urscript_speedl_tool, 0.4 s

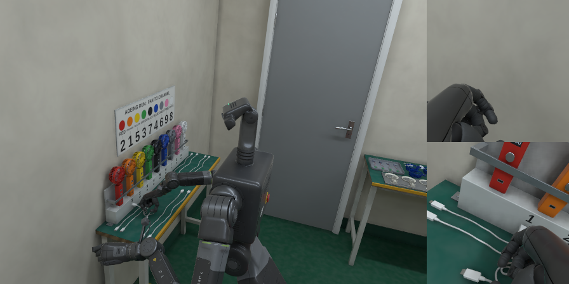R -276 992 1381, -8 97 -25, -95 0 33, 9, tips 17 29 107, 18 64 108, 7 43 74, -10 40 66, -21 39 59. L -352 859 931, -53 67 53, 84 34 42, 12, tips 17 -28 107, 17 -66 108, 7 -44 74, -10 -40 66, -22 -40 59. Base. Camera 1023, 3 38 92, 100 -7 0

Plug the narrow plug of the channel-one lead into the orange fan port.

speedl(in_tool([0.032, -0.006, 0.063, -0.03, -0.06, 0.04]), a=5) # right
rq_move(231) # right
set_thumb([0.000, 0.000, 0.000]) # right
set_index([0.000, 0.000, 0.000]) # right
set_middle([0.000, 0.000, 0.000]) # right
set_ring([0.000, 0.000, 0.000]) # right
set_little([0.000, 0.000, 0.000]) # right
speedl(in_tool([-0.001, -0.001, 0.000, 0.00, 0.00, 0.00]), a=5) # left
rq_move(223) # left
set_thumb([0.000, 0.000, 0.000]) # left
set_index([0.000, 0.000, 0.000]) # left
set_middle([0.000, 0.000, 0.000]) # left
set_ring([0.000, 0.000, 0.000]) # left
set_little([0.000, 0.000, 0.000]) # left
set_base([0.000, 0.000, 0.000])
